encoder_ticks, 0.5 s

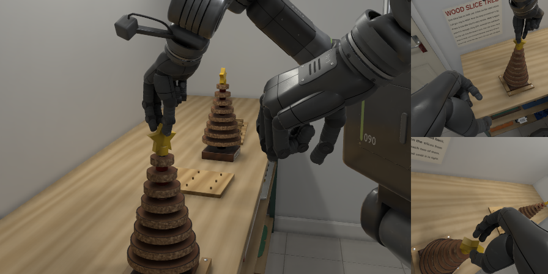R joints 134 5 -118 81 110 -107 139, 479 -78 234, 0 0 -100, 19 -98 0, 21, tips 14 29 124, 23 65 125, 7 65 125, -10 41 58, -22 41 52. L joints 89 70 -49 115 109 -80 31, 389 224 272, -18 -36 -91, -89 45 0, 20, tips 15 -22 124, 15 -71 126, 7 -43 74, -10 -40 66, -22 -39 60. Torso joints 265. Base. Camera 637 672 432, -29 -92 -27, -95 30 1
3569,2106,707,2969,3303,833,3629,21,14,29,124,23,65,125,7,65,125,-10,41,58,-22,41,52,3057,2845,1488,3352,3294,1133,2400,20,15,-22,124,15,-71,126,7,-43,74,-10,-40,66,-22,-39,60,265,0,0,2048

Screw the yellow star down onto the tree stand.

3603,2286,776,3216,3092,1071,3209,23,15,28,124,23,65,125,7,65,125,-10,40,65,-22,40,57,3055,2845,1487,3352,3293,1135,2400,20,15,-22,124,15,-71,126,7,-43,74,-10,-40,66,-22,-39,60,265,0,0,2048
